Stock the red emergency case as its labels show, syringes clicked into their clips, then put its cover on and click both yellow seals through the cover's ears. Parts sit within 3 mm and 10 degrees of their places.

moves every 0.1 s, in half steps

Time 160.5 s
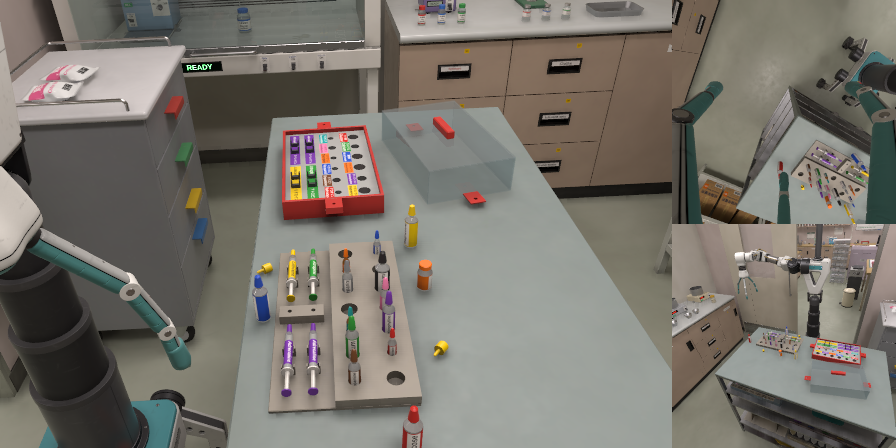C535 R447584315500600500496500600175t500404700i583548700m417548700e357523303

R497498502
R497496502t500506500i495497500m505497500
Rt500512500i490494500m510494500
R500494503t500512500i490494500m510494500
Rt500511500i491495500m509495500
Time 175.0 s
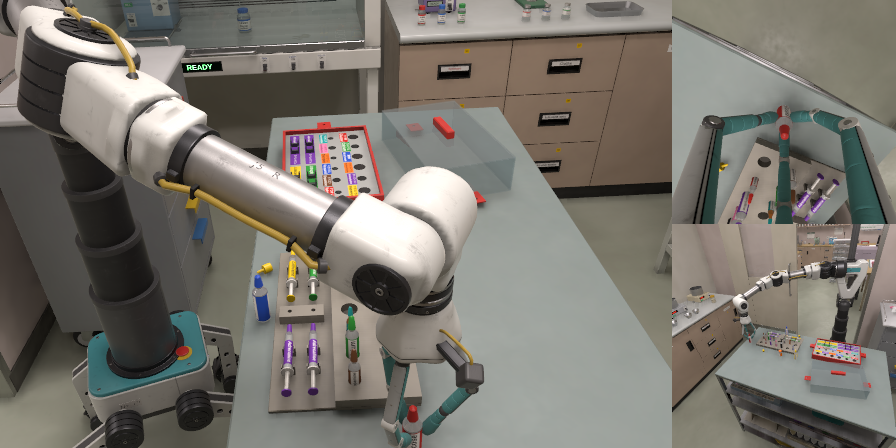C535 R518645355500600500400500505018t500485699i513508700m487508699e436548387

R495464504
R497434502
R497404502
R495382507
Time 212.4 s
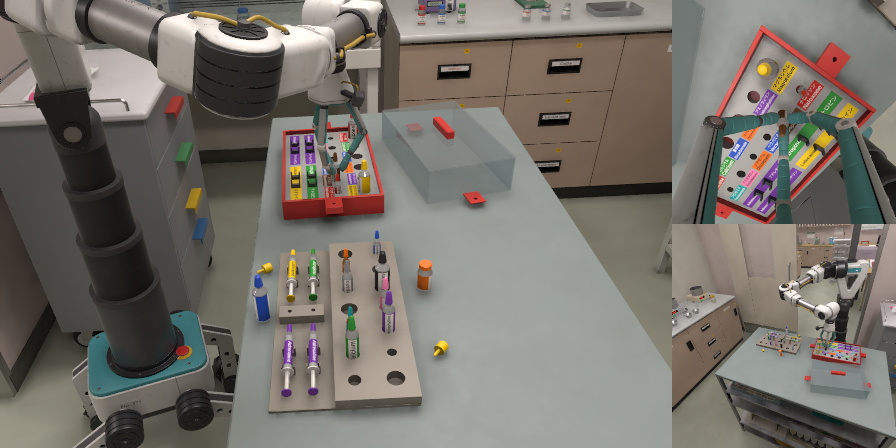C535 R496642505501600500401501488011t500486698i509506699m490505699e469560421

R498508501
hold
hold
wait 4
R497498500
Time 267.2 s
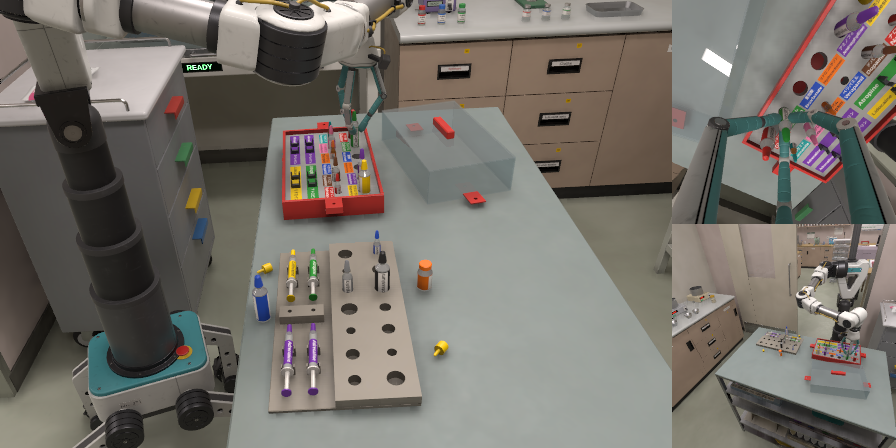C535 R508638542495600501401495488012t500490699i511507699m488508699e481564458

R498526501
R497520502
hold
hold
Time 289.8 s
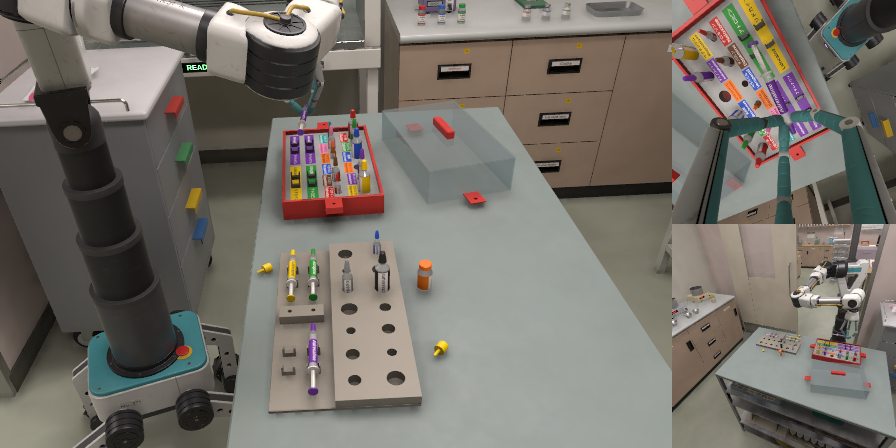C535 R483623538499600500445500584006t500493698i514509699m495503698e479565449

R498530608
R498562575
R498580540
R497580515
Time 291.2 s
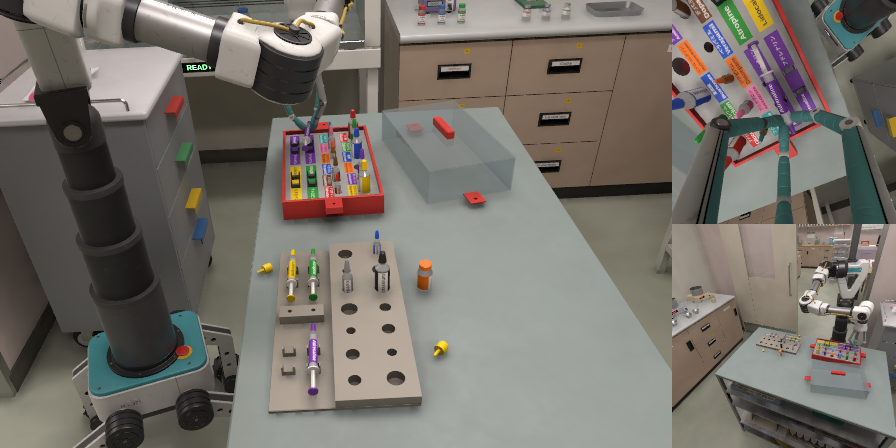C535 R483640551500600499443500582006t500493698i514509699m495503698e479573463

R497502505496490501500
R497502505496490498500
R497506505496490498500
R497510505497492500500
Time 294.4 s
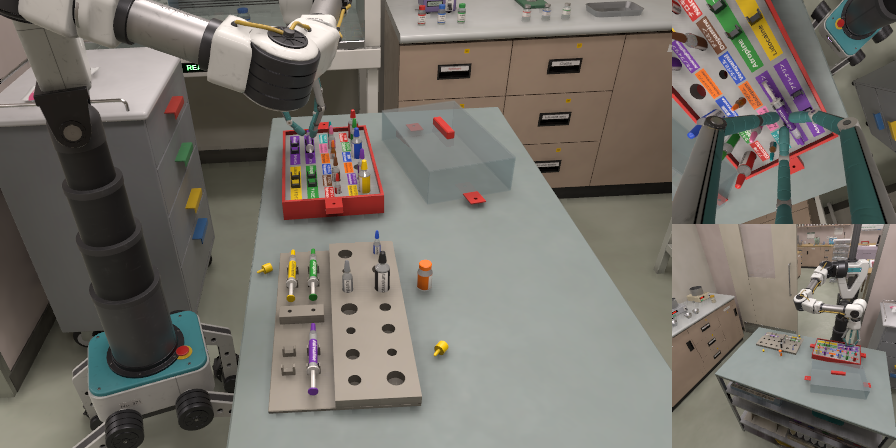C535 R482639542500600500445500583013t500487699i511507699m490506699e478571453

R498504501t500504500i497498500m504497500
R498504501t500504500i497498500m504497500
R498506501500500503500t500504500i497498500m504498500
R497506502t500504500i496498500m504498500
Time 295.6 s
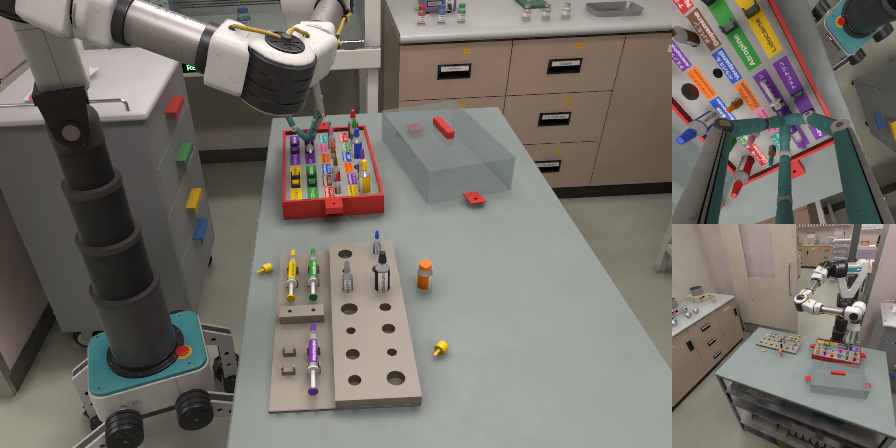C535 R482642542500600501445499583000t500496698i506503699m498503698e477573453

R496530498t500532485i459477475m539475475
Rt500526488i465481480m533478481
R498526497t500523490i468483483m529480484
R498510497t500514494i478488489m519486490
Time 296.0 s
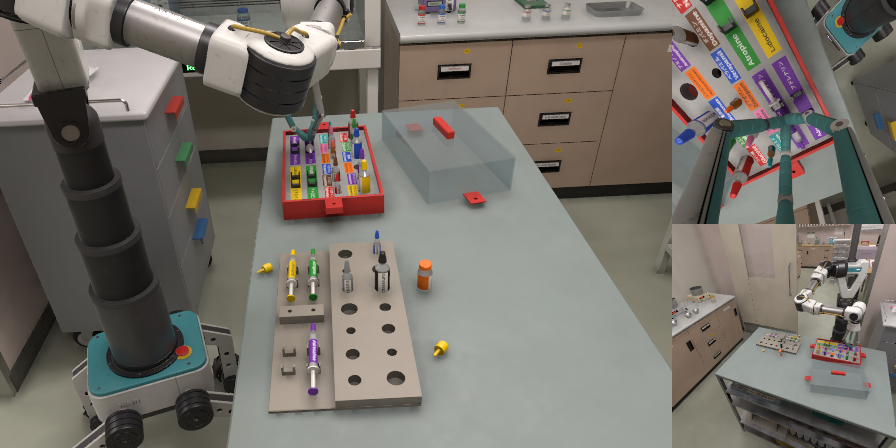C535 R482642542499600501445499583000t500497697i506502699m499504697e477573454

R497492500t500497499i496499497m500497498
R497484510t500485502i509507501m486505502
R497478522t500485502i510508501m485506502
R497480535
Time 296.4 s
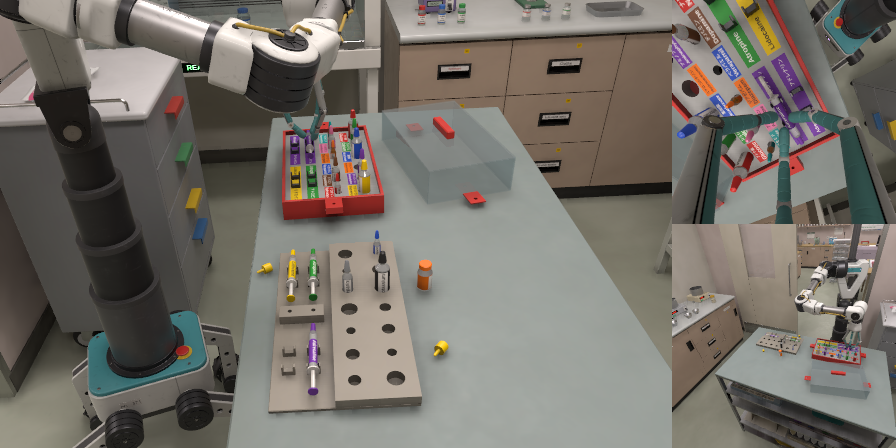C535 R482640544499600500445499583021t500482699i514508699m486508699e478573455

R496490541
R498502540
R497512532m499500500
R496524521
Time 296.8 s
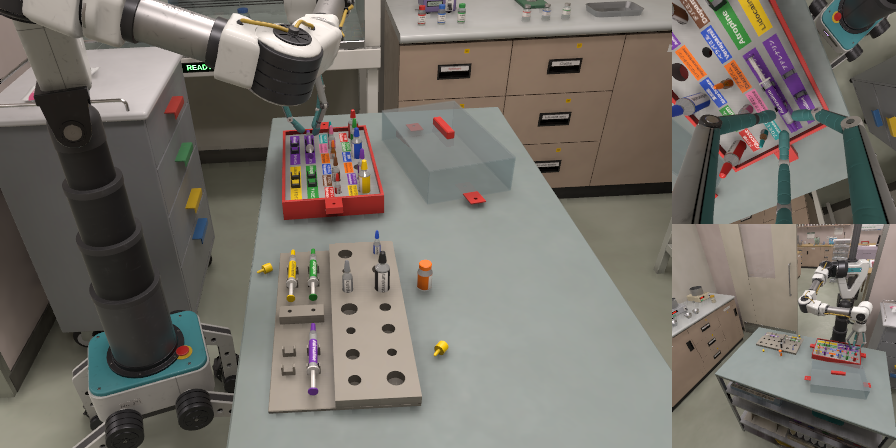C535 R483641550499600500445499583025t500481699i516509700m484510699e479573461

R496530511
R497524502
R498512501
hold
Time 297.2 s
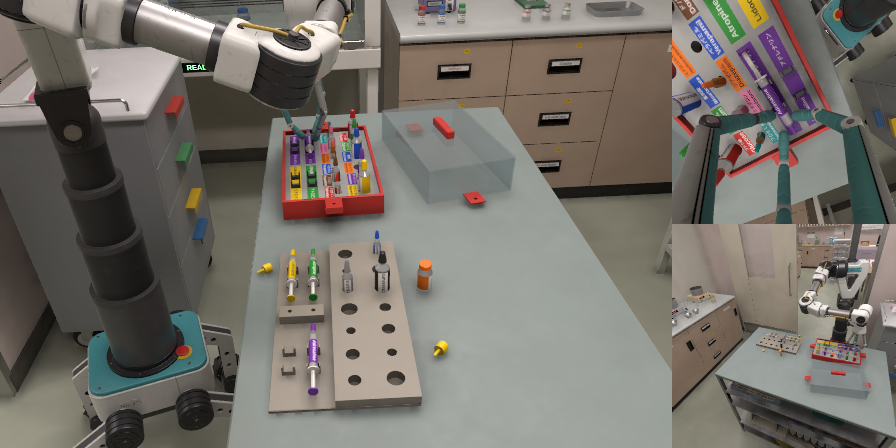C535 R482645551499600500445499583025t500481699i516509700m483510699e478575462

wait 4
R497498500
hold
hold
Rt500504500i495497500m504498500
hold
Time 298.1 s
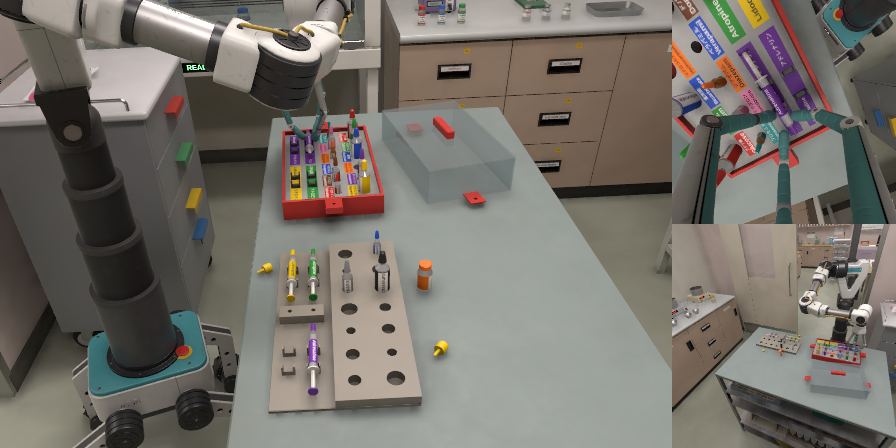C535 R482645551499600500445499583022t500483699i515508700m485509699e478575462

Rt500505500i495497500m504498500
Rt500505500i500500499m504498500
Rt500505500m504498500
Rt500505500m504498500
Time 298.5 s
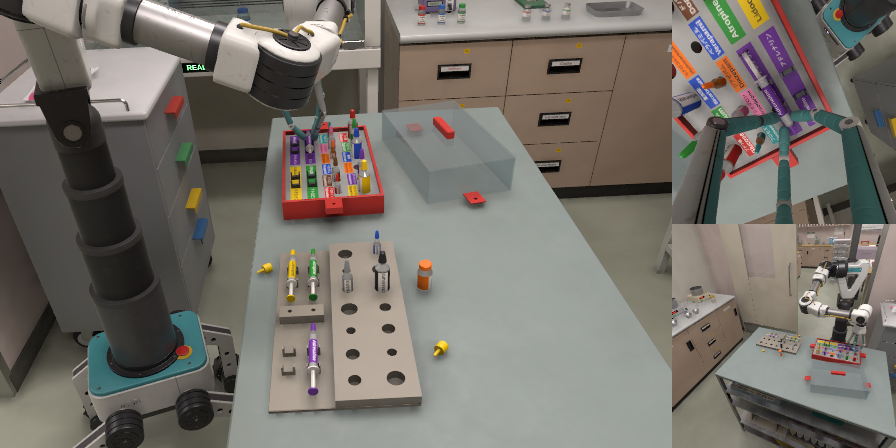C535 R482645551499600500445499583015t500488700i515509700m490506699e478575462

Rt500505500m504497500
Rt500506500m504497500
Rt500506500m504497500
Rt500507499m500500499
Rt500505498i496498499m504498498
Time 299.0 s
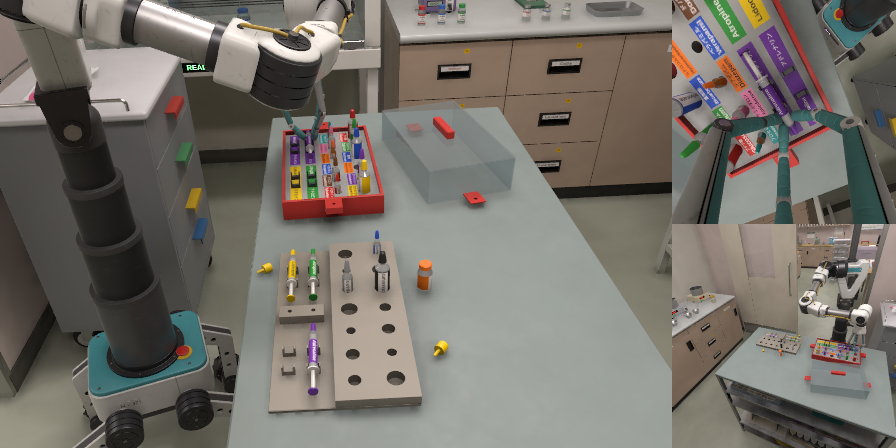C535 R483645551499600500445499583011t500492701i516509700m492504700e478575462

hold
R494496502t500505498i495497499m505497499
R494492502
R494490502
hold
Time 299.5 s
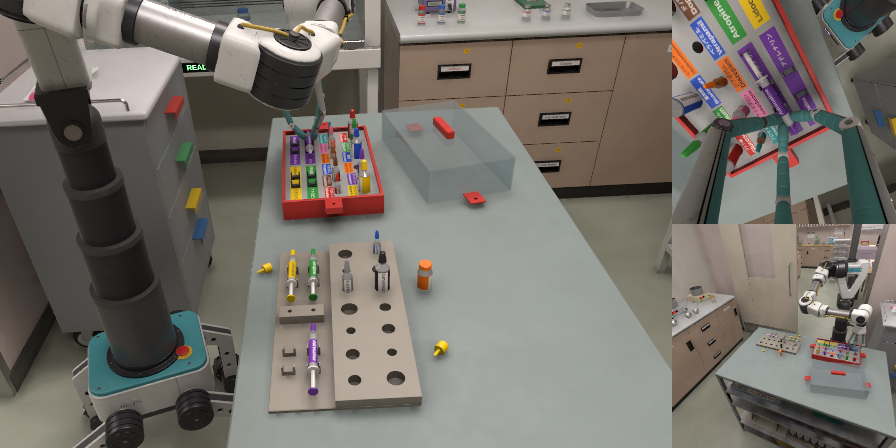C535 R483645551499600500445500583009t500492700i515509700m493502700e478575462

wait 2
R496490501t500504498i496498498m503500498
Rt500498499i499499499m498503500
Rt500491499i501500499m492506500
R495486504t500489500i502501500m490507501
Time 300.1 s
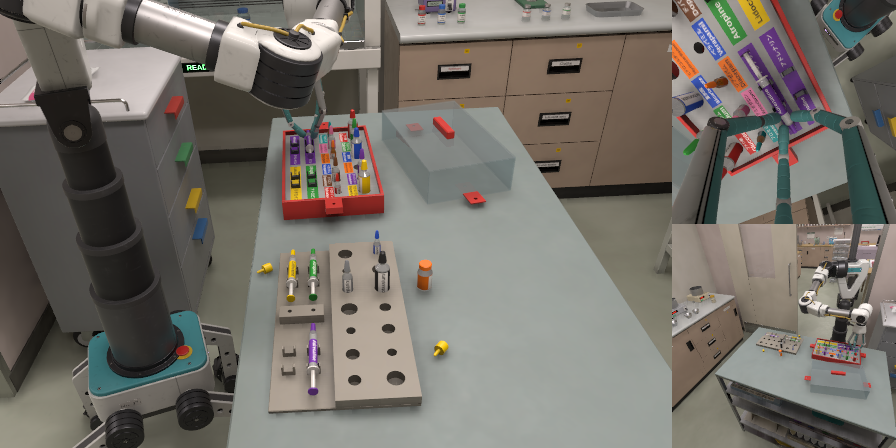C535 R482644551499600500445499583017t500486699i515509699m489506699e478574462

R497470502t500491500m492505500
R499446498500498500500t500496500
R500422480500496500500t500499500
R500412454500490500500t500501500
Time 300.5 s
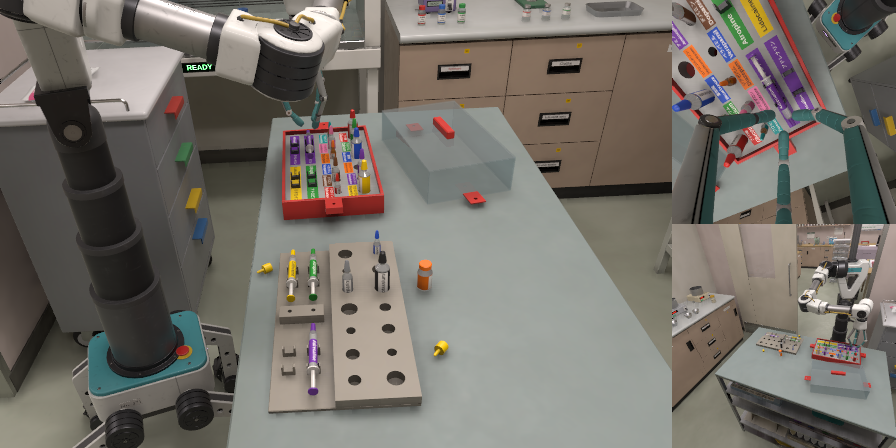C535 R482637550499600500444499583026t500480700i517510700m483509699e479571461

R500432419499484498500
R501462388500478500500
R502488369500476500500
R501496362500474500500
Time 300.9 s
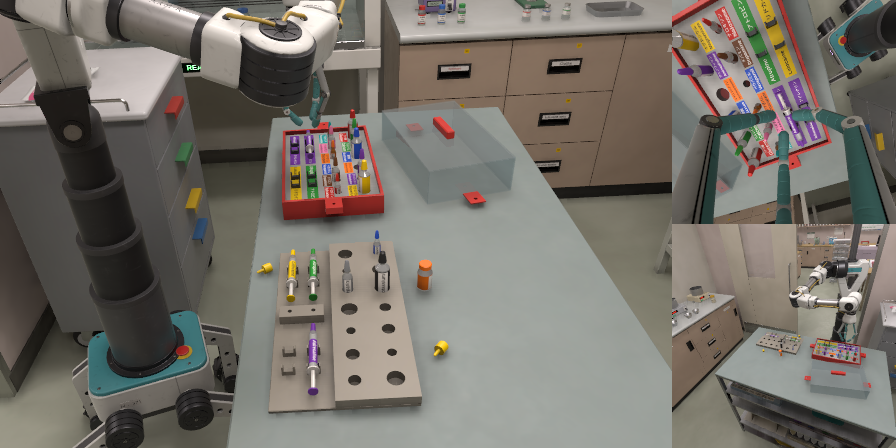C535 R483628530500600501434499575026t500481700i517510700m483509699e478566445

R501498365500474500500
R501498365498474501500
R501498365498474501500
R501498365498474501500
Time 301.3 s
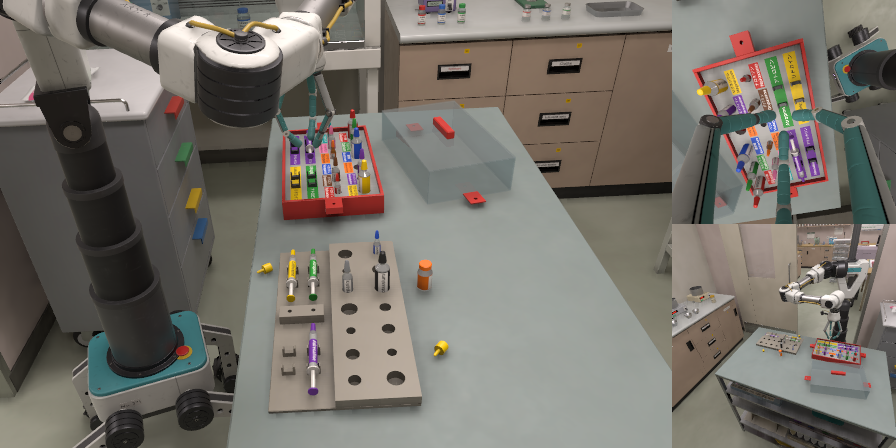C535 R484628506499600501423499564026t500481700i517510700m483509699e469563422

R501498365499474498500
R501498365499474498500
R501496365500474500500
R501498365498474501500
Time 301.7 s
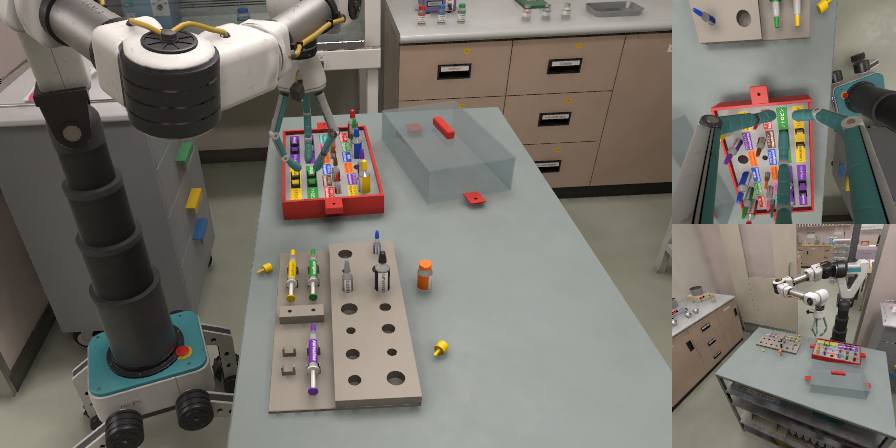C535 R484628483500600501414499551026t500481700i517510700m483509699e454556402

R502498364498474501500
R501498365498474501500
R502496364499474498500
R501496365499474498500
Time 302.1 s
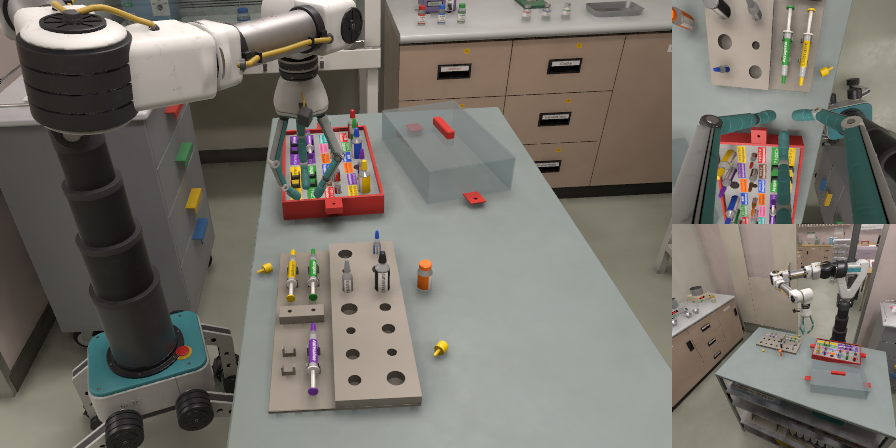C535 R485628462499600500408499539026t500481700i517510700m483509699e437547388

R502496364499472498500
R501498365500472500500
R502498364500474500500e413450467
R502498364500474500500e418458473
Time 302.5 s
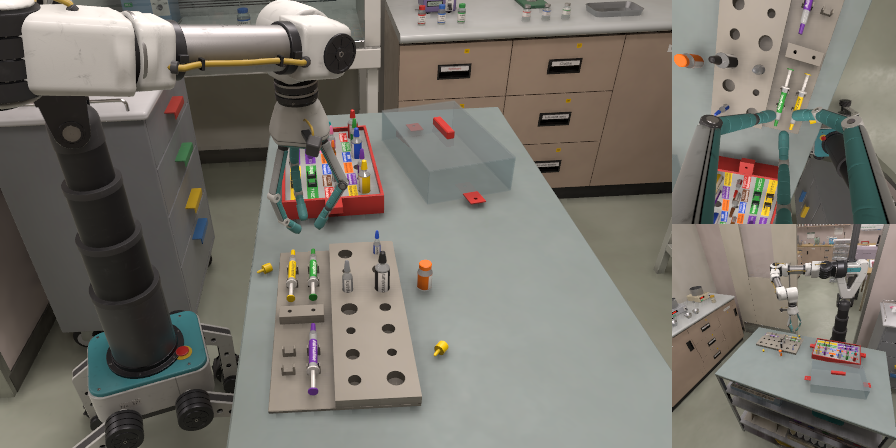C535 R485628435499600500402499522026t500481700i517510700m483509699e421537380

R501498365500474500500
R501498365499474498500
R501502365499474498500
R501512372499474498500
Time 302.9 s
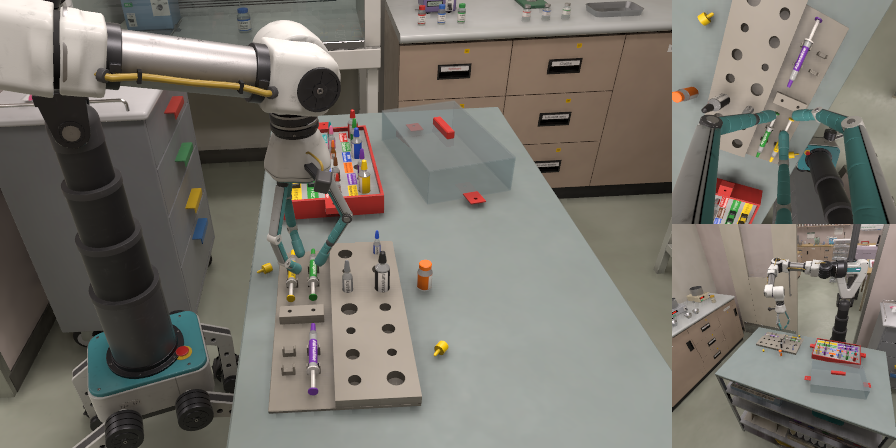C535 R486629411500600501400500506026t500481700i517510700m483509699e409531377

R501542400500480500500
R498572436500486500500
R497584470
R498574491
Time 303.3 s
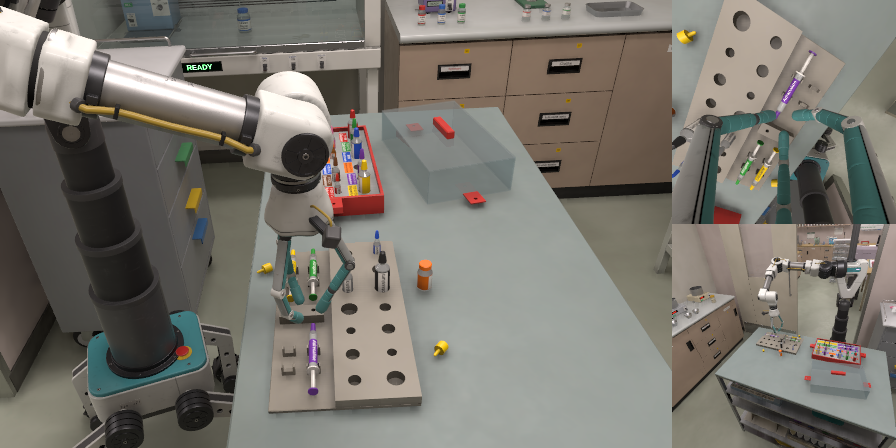C535 R486641400499600501400499498026t500481700i517510700m483509699e407530377

R497546500
hold
hold
R497498502
hold
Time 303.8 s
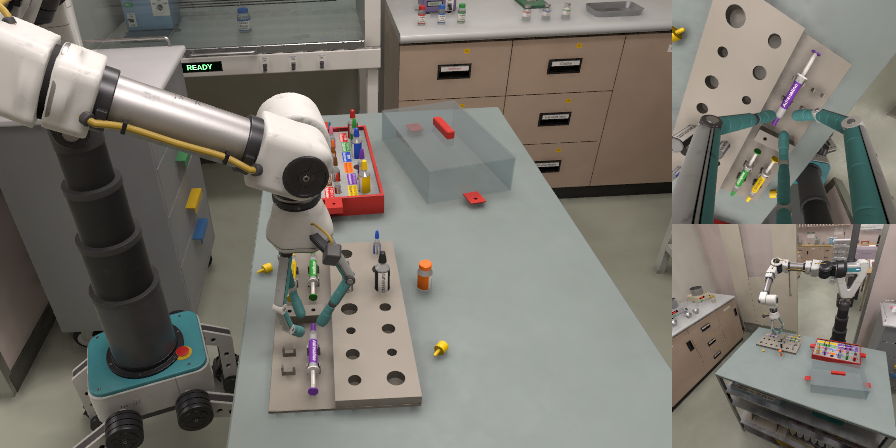C535 R486645400499600501400499498026t500481700i517510700m483509699e409531377

hold
hold
R498496504
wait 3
R498512501499498498500t500498500i501501500m499501500
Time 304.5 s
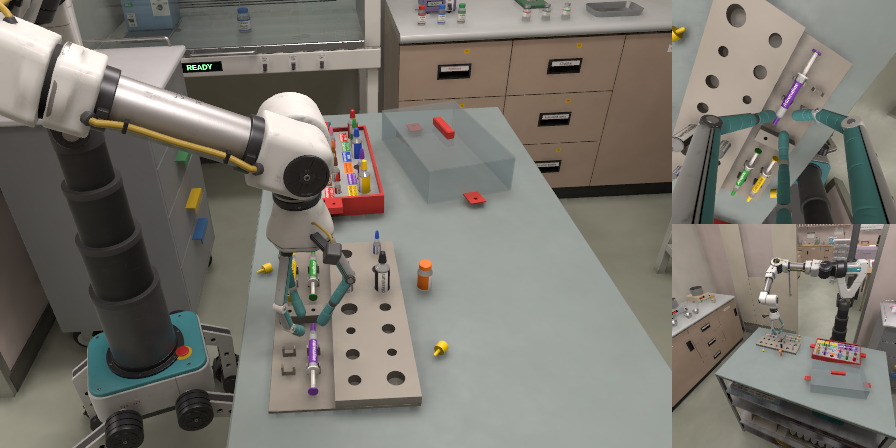C535 R486645400499600501400499498026t500481700i517510700m483509699e409531377

R497526500
R496536501
R497536500i501500500
R497524502
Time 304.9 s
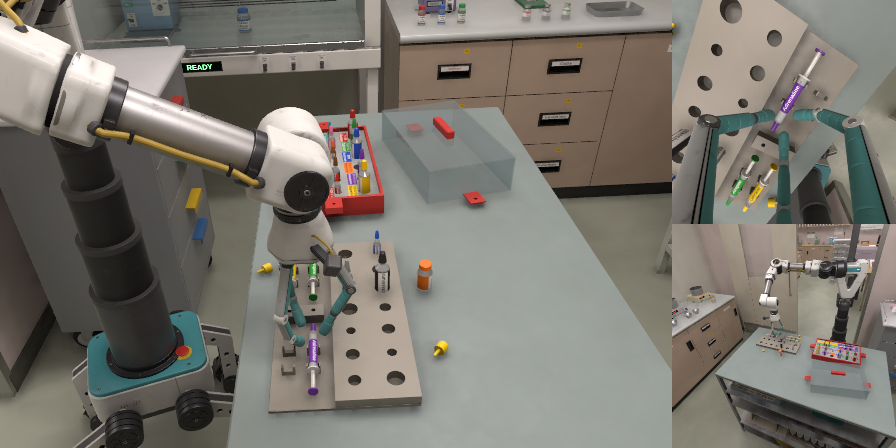C535 R486650400500600500400500497029t500479700i518511700m482510699e411533377

hold
hold
hold
Rt500503500i497499500m502499500
Rt500505500i495498500m504498500
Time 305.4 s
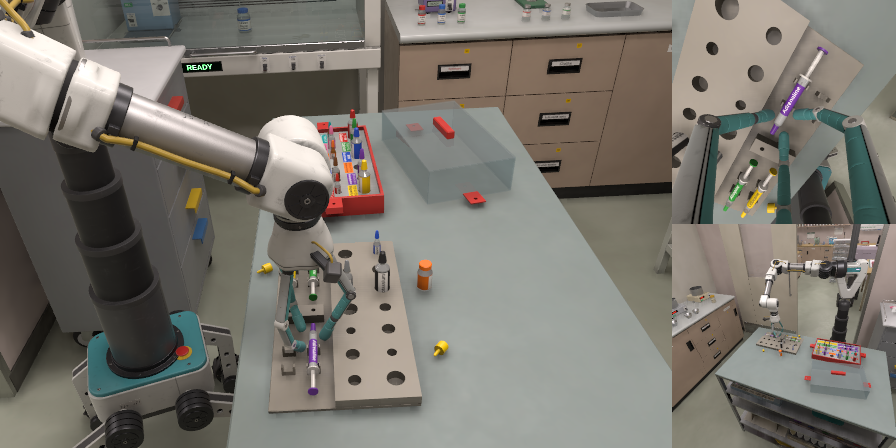C535 R486652400500600500400500497028t500480700i518510700m482510699e412533378

Rt500505500i495497500
Rt500505500i496497500m504498500
Rt500500499i496497500m504498500
Ri495497500m504498500
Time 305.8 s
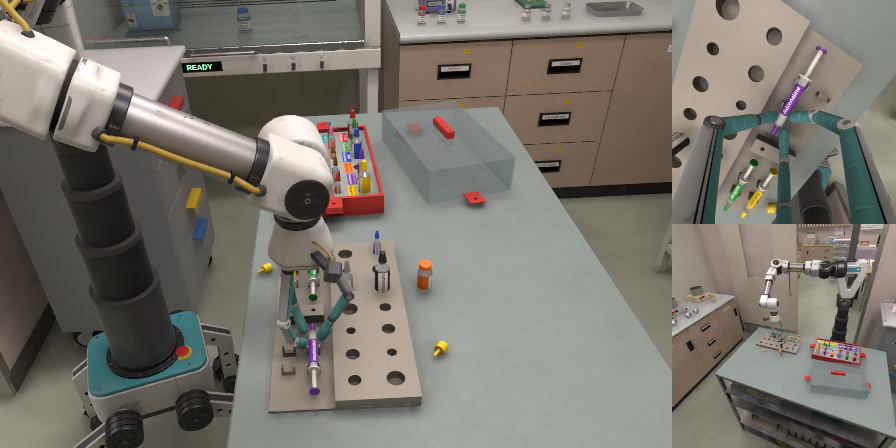C535 R486652400500600500400500497017t500483700i512507700m487507699e412533378

Ri495497500m504497500
Rt500499500i495497500m504497500
Ri499500499m504497500
Rt500499500m504498500
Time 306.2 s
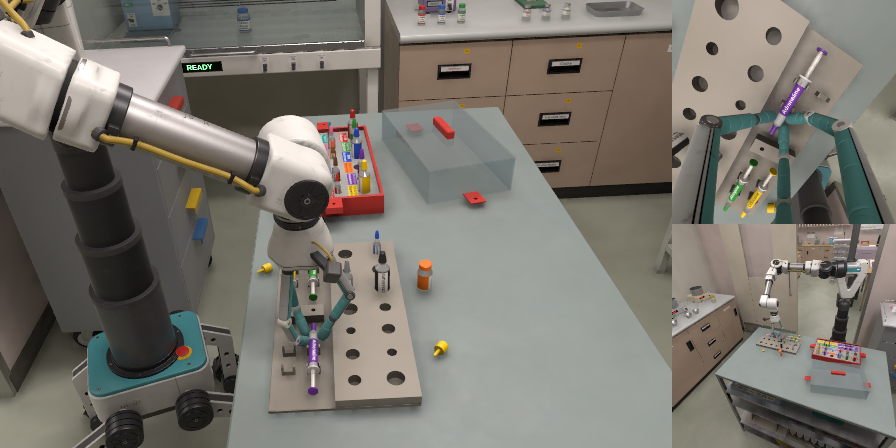C535 R486652400500600500400500497012t500481699i508505700m492505699e412533378

Rm504498500
Rt500502500i497498499m503499499
Rt500506498i492495497m507496496
Ri493495498m506496497
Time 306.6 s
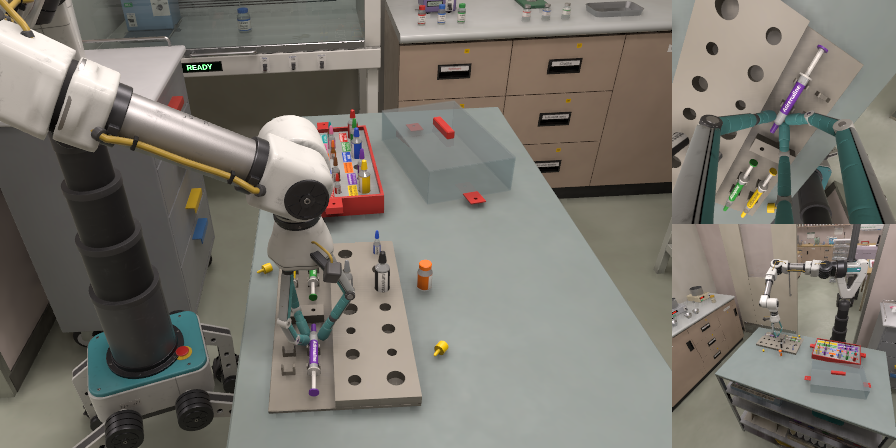C535 R486652400500600500400500497009t500481699i507504699m495504699e412533378

R498494501i494496498m506496497
R498476501t500506499i493496498m507495497
R498450501t500507498i491495496m509494496e485496497
R497416502t500508498e473488495
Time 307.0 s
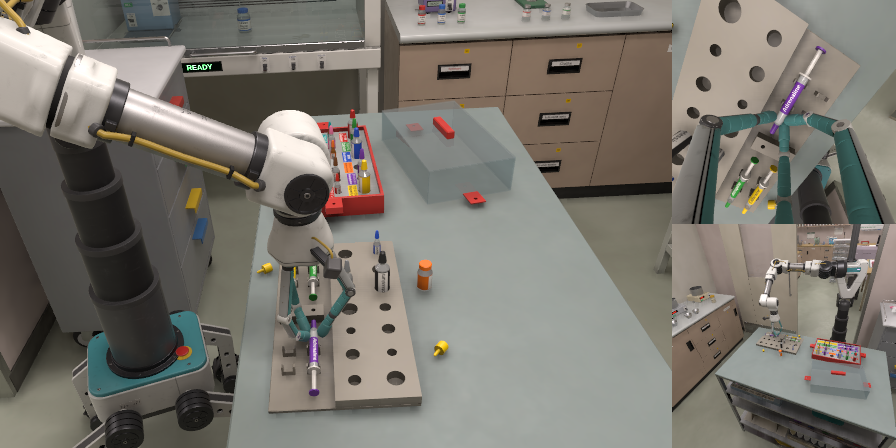C535 R486649400500600500400500497007t500482699i505504699m495503699e411532377

R498392507i490494496e465484494
R494386525t500508498m510494496e472484497
R492396552
R490428584t500509498i490493496
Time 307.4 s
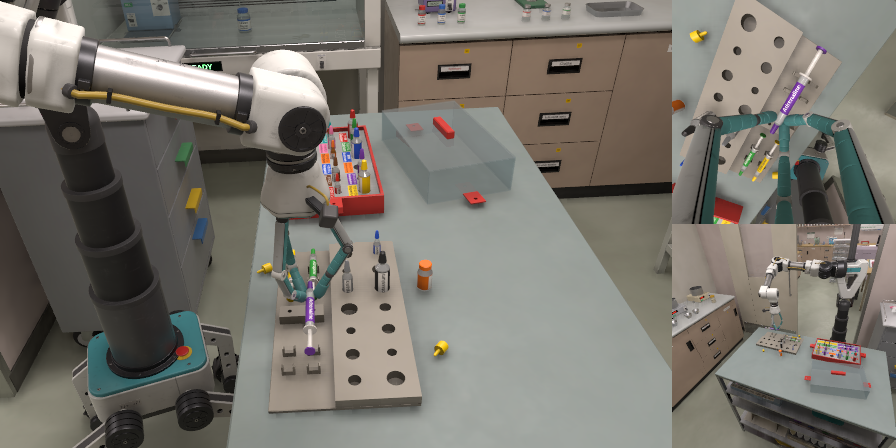C535 R486631403500600500400500497006t500483699i505503699m495503699e405529376

R488462611i489493495m511493495
R486488631498498501500t500509497
R485496636
R485498636
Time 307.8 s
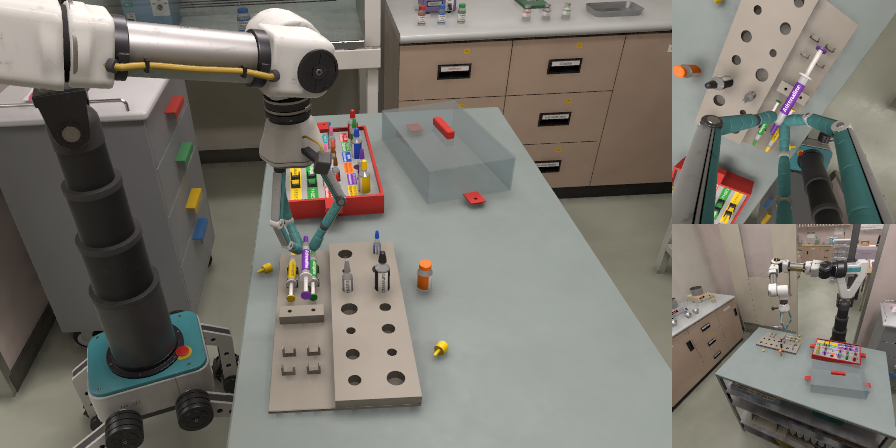C535 R484627423500600499400500497006t500483699i505503699m496503699e411532377

R484498635501500502500t500510497i488492495m512493495
R483496638i488492494
R483496638
R483498638503498500500i487492494m512492494
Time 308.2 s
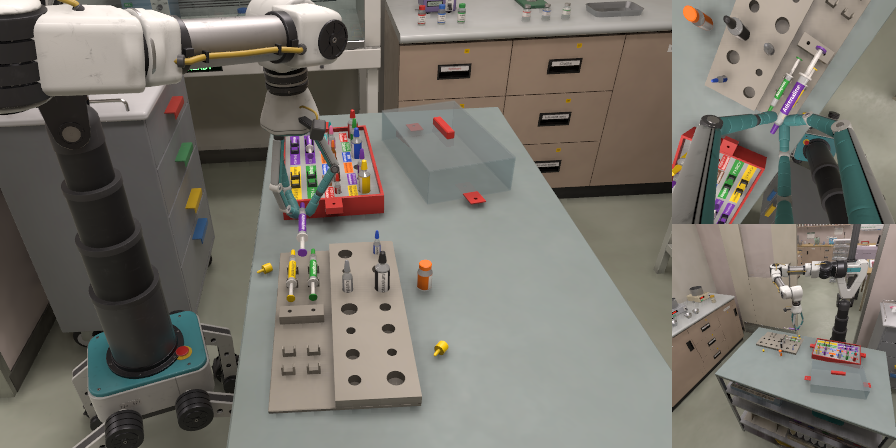C535 R481627446499600500400499497006t500483699i505503698m496503699e424539381

R484498635
R484498635e592550552
R484496635
R485496636
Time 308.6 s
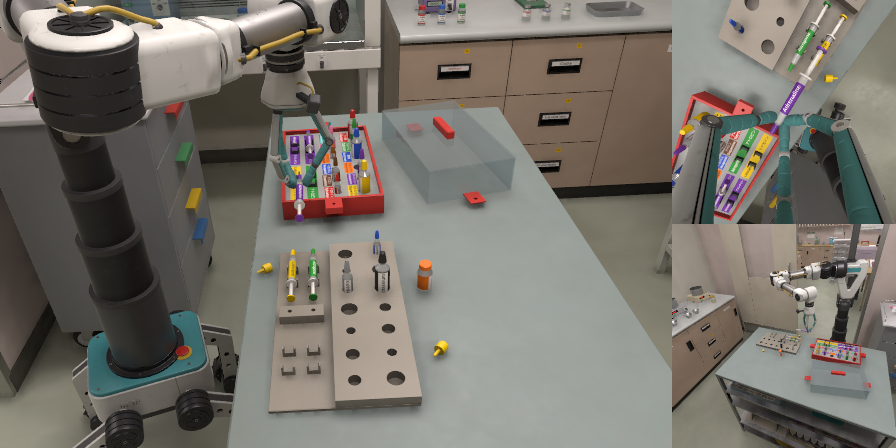C535 R479627470500600500400500496006t500483699i504503698m496503699e441549390

R482498636
R482498636500498500500
R482498636
R484496635
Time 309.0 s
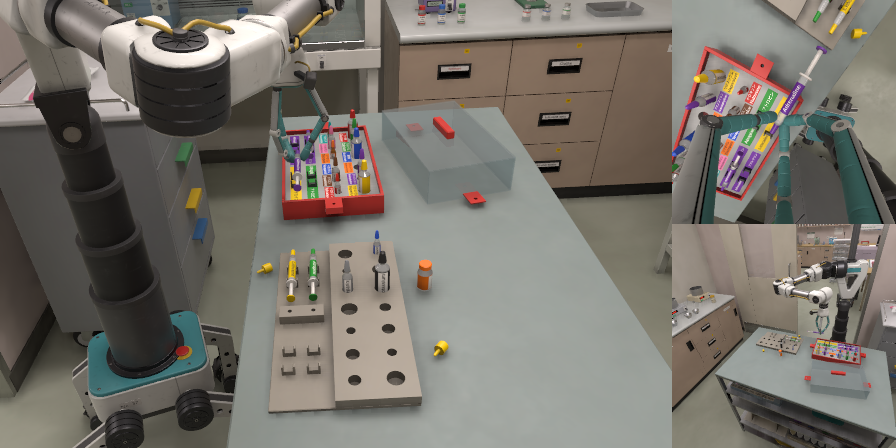C535 R477627490499600500400499495006t500483699i504503698m496503699e459558407

R484498635
R484498635
R482498636
R482496636
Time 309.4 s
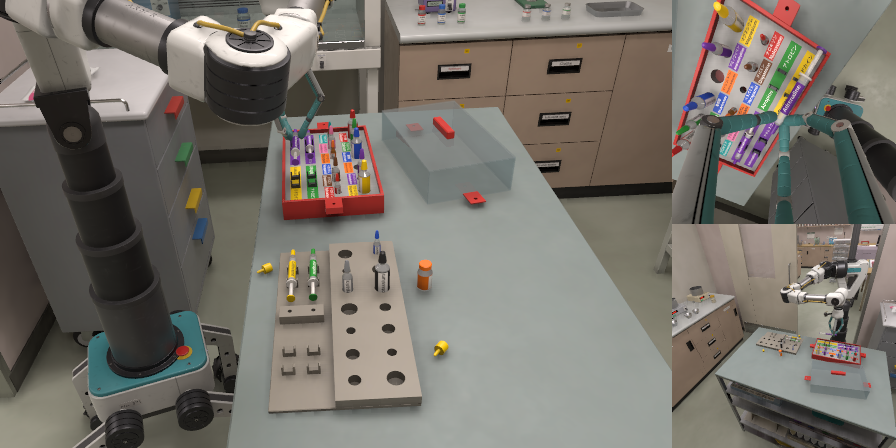C535 R475627516499600500400499495006t500483699i504503698m496503699e472564429

R484496635502498499500
R482498633m512493495
R483502630
R485526611
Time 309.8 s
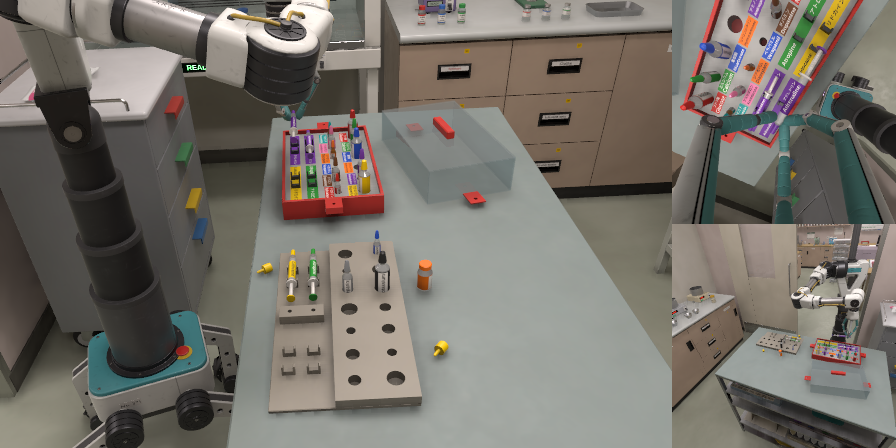C535 R473627539499600500400499494006t500483699i504503698m496503699e479568452

R487550587
R491566550
R496564524
R497544505
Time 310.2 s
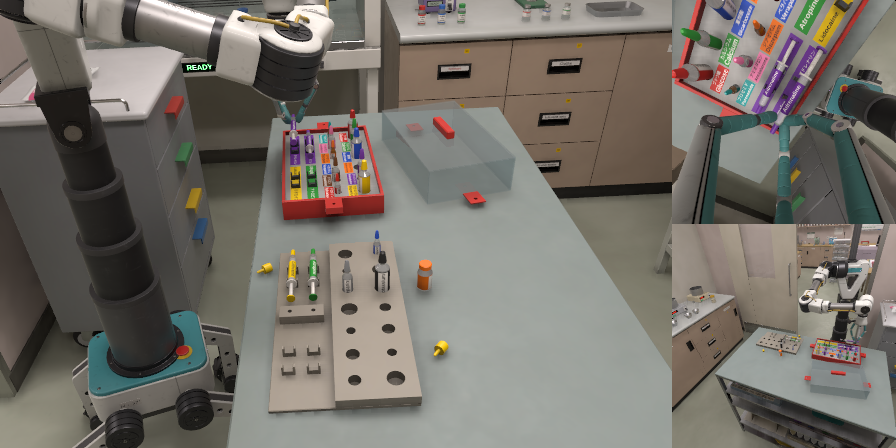C535 R471636551499600500400499494006t500483699i504503698m496503699e479573462

hold
R497504500
hold
hold
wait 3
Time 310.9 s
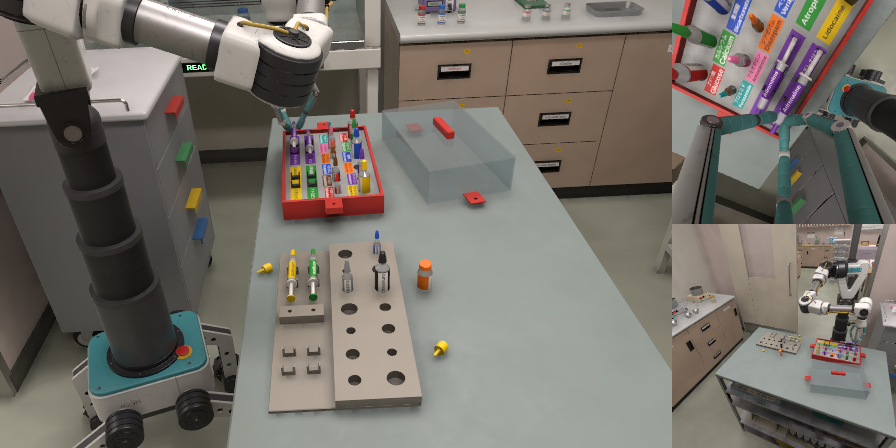C535 R471639550500600501400500494006t500483699i504503698m496503699e479574462

R497498500
hold
hold
R497502502494500499500
R495506504492498499500
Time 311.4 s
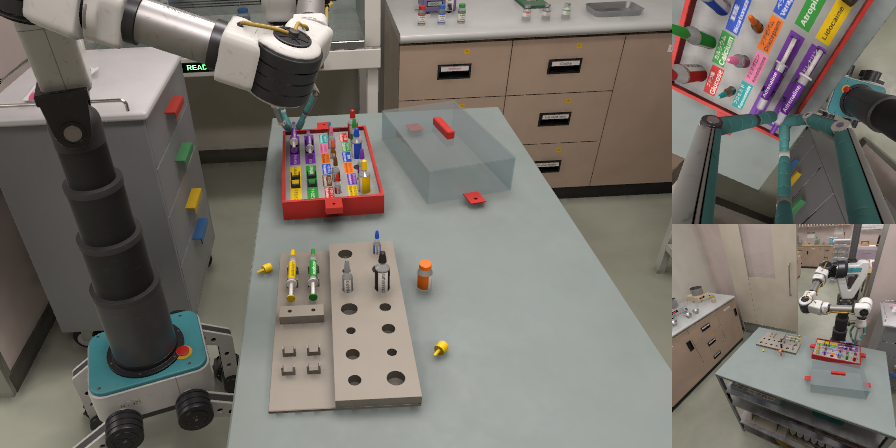C535 R471640550500600499400500494006t500483699i504503698m496503699e479574462

R495512507489498499500
R497516505490498500500
R495522504m512494495
R497524502497500500500
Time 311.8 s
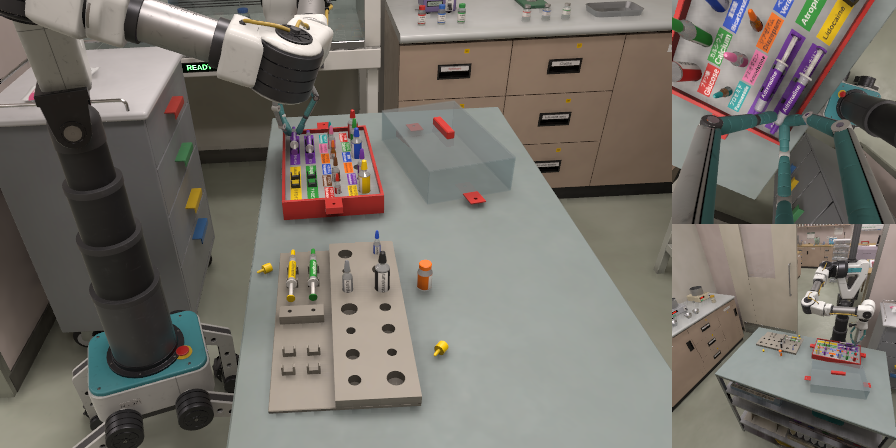C535 R471643550499600494400499493006t500483699i504503698m496503699e479575466

R496520501
Rt500511496m513492494
hold
hold
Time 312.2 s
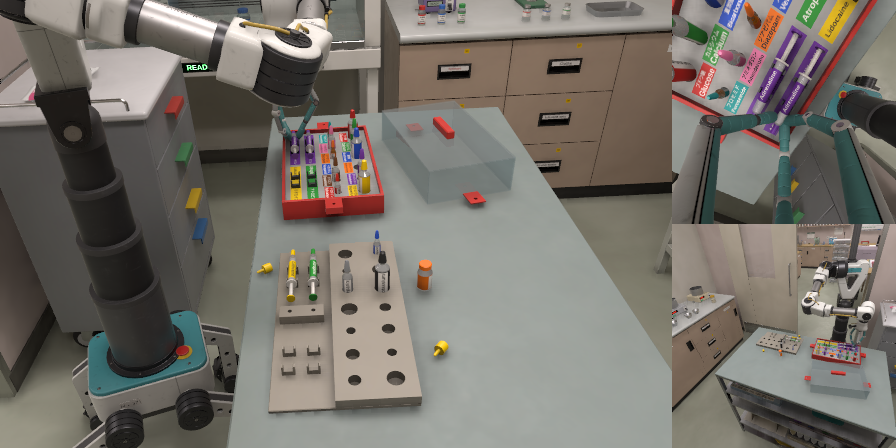C535 R471645550500600494400499493006t500483698i505503698m496503699e478576466

Rt500508498i491494496m510494496
R498496501t500503500i497498499m503498499
R498494501t500499500i501500500m499500500
R498490501t500499500i501501500m499501500
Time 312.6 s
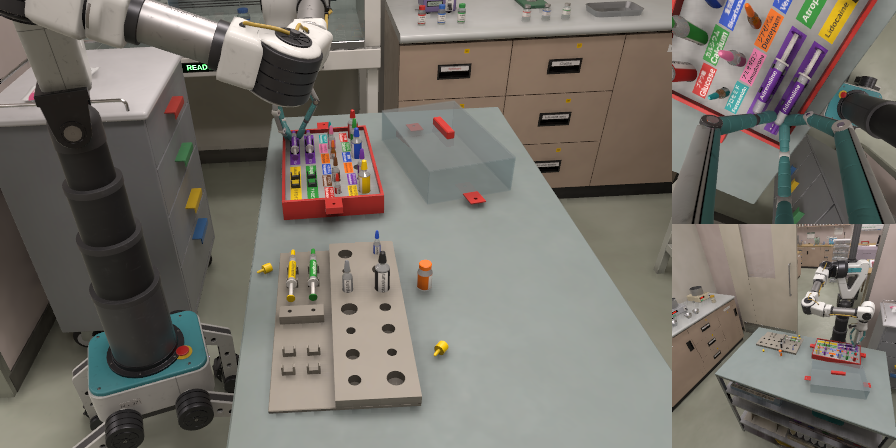C535 R471645550500600494400499493009t500482699i506504699m495504699e478576466

R497478500t500498500i501501500m498501500
R498464494t500498500i502501500m498501500
R503462478503500500500t500497500i503501500m497501500
R507468457506500501500i506503500m495503500e502476438
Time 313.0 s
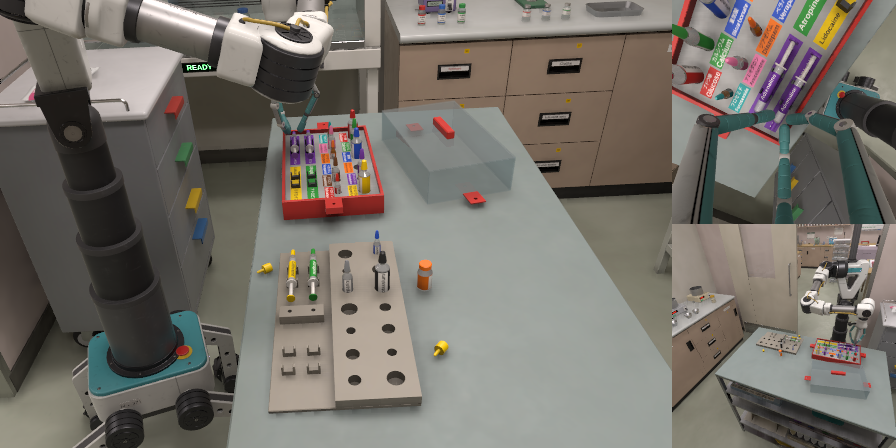C535 R471640548500600495400499493015t500479699i508506699m492505699e479574465

R508480445507500499500i508504500m492504500e496484424
R508488448507500499500t500501500
R504496466506500501500t500502500m495502500
Rt500503501
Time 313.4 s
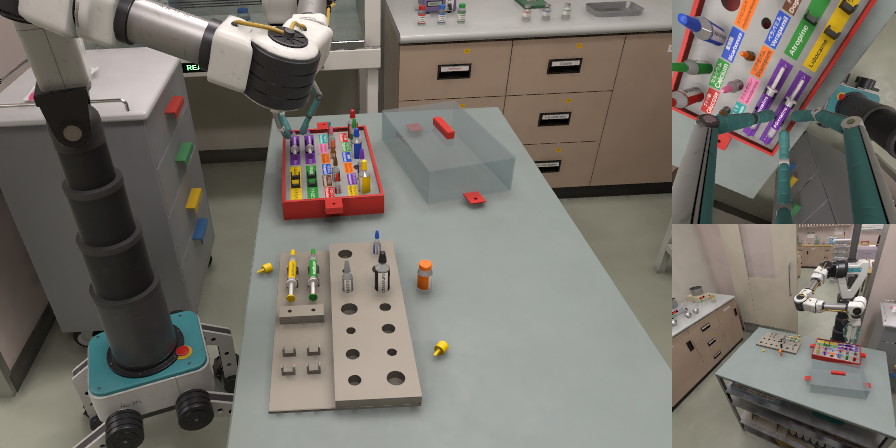C535 R473638541500600499400500493025t500480699i515509699m484509699e478572453

R498498497i501500501
hold
hold
R497500502t500503500i498498500m502499501
R497502502t500506500i495497500m504498501
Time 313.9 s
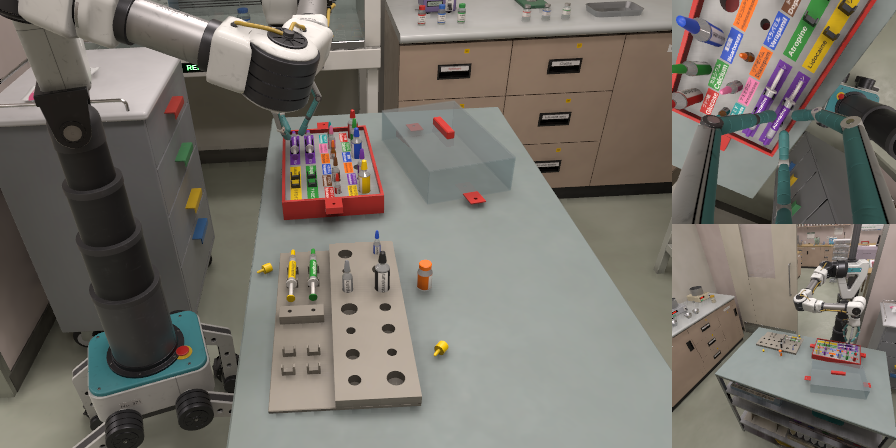C535 R473638540499600500400499493024t500482700i516509700m484509699e478572453

R497504502m504498500
R498504501t500506500i495497500m505497500
R498504501t500506500i495497500m505497500
R498504501t500506500i495497500m505497500
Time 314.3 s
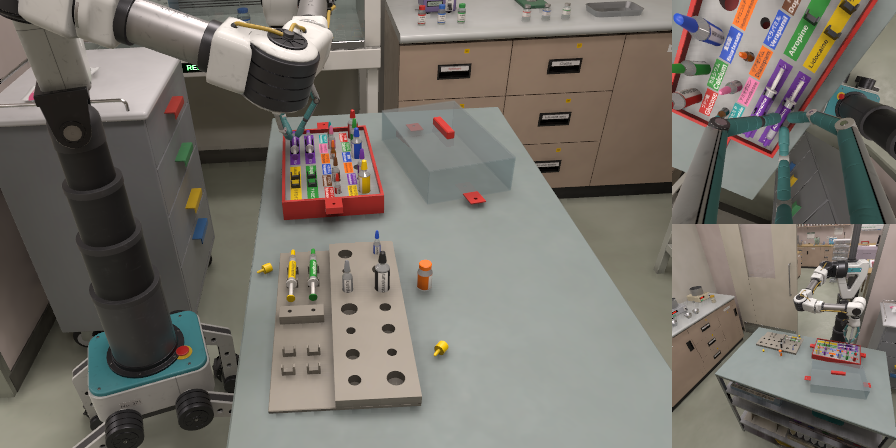C535 R473639541499600499400499493009t500490700i510505700m490506700e478572453

R497504502502500499500t500506500i495497500m505497500
R497504502t500505500i495497500m505497500
R497506502i495498500m505497500
R498508501t500505498i494497498m506497498
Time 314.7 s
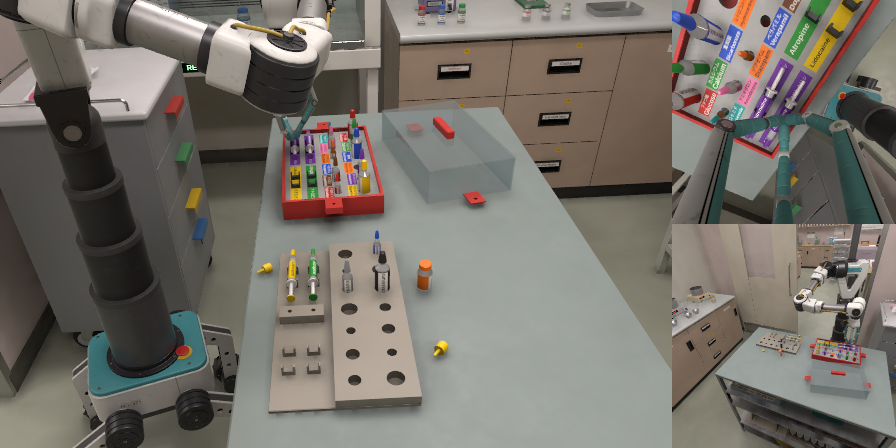C535 R473640541500600500400500493000t500495700i506503701m494504701e477573452

R498516501t500507498i492495497m507496497
R497522502
R496526501t500507498m507496497
R496532501m507496497
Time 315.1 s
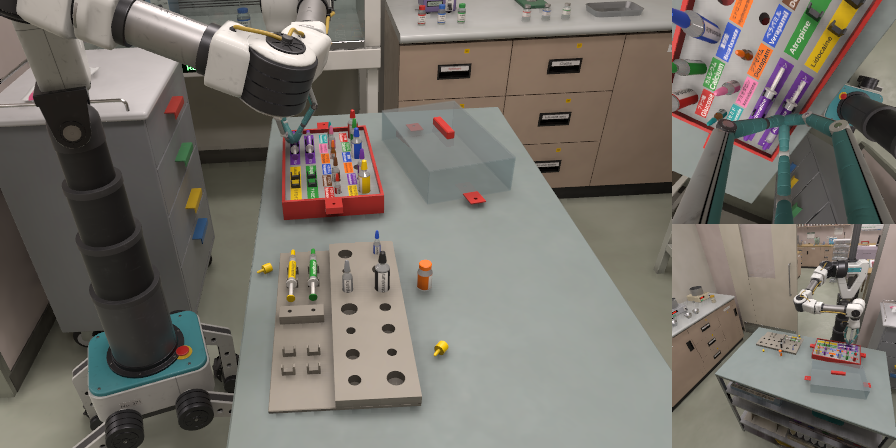C535 R473642541500600500400500493000t500495700i505503700m495503700e477573452

R498532501t500510496i489494496m510494496
hold
hold
hold
